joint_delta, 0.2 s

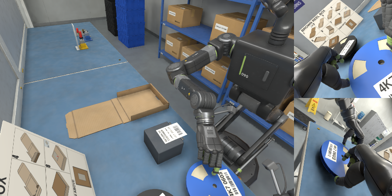R joints 80 8 -71 84 54 -47 16, 559 174 853, 18 29 -94, 49 80 34, 33, tips 15 13 124, 15 79 125, 6 44 75, -10 40 66, -21 39 60. L joints 59 44 -30 80 72 -56 -20, 673 291 852, 30 -18 -94, -80 50 -34, 32, tips 14 -14 124, 15 -79 126, 6 -44 74, -10 -40 66, -22 -39 60. Torso joints 180. Base. Camera 913 311 1386, -42 -66 -62, -85 53 2

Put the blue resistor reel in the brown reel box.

R508497504498505494500499t500501500i500501500m501500500r500500500l500499500 L508501499506499490511501t501500500i500500500m500501500r501500500l500500500 B500500500
